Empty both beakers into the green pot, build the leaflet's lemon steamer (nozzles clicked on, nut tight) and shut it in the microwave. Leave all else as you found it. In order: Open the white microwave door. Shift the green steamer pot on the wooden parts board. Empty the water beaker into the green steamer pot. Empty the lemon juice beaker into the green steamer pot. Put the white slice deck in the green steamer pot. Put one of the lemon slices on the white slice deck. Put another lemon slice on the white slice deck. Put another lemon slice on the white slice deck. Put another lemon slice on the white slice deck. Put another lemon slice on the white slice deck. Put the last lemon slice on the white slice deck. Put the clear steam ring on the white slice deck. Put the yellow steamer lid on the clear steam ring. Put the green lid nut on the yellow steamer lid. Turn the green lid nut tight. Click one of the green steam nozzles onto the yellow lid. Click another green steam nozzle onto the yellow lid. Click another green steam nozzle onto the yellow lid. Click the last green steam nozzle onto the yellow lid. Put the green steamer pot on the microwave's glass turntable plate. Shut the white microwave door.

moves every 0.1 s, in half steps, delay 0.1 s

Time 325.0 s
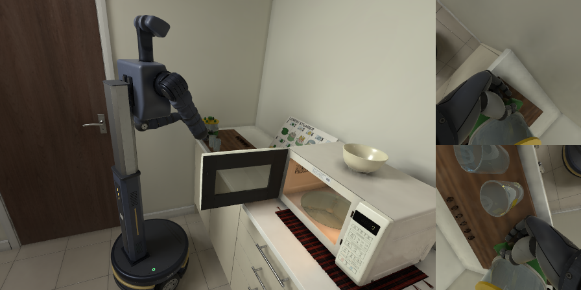C525 R503667648572516567511593466010t515529625i515564625m506543574r490541566l479539560e484625552 L478667686590517541528407478010t515470624i515436625m506456574r490460566l478461559e384640606

R514502513e512486514 L519500506
R511500512e512486514 L516502505
R509500509e510488510 L512502505
R506498508e509490509 L506500503
Re505494504
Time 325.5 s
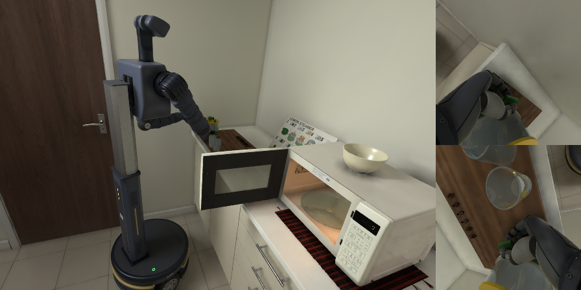C525 R507667651572516567512593466009t516529625i515564625m506543574r490541566l479539560e488621557 L483667687590518541528407478010t515470624i515436625m506456574r490460566l478461559e389639608

hold
hold
L500500500
Rt498500499
hold
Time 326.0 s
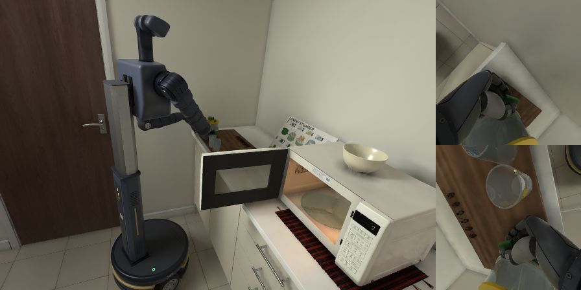C525 R507667651572516568512593466009t516530625i515564625m506543574r490541566l479539560e488620557 L483667687590518541528407478010t515470624i515436625m506456574r490460566l478461559e389639608

Rt499505500i500496500 Lt499495500i500505500
Rt499503500
Rt499503500i500495500 Lt500495500i501505500
Rt499499500i500495500 Lt500501500i501506500
Ri500495500
